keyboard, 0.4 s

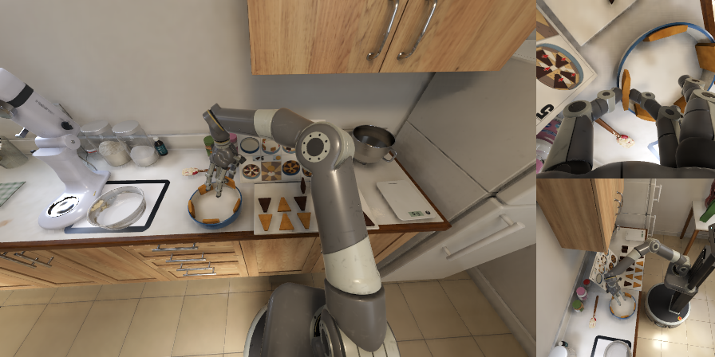R -179 589 554, -3 100 -4, -55 -5 -84, 8, tips 0 -17 176, 30 94 176, 0 15 178, -30 95 176. Base. Head 11 47. Camera 695, 0 73 68, 100 0 0

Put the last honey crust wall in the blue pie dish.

> d1 f13 w2 x8
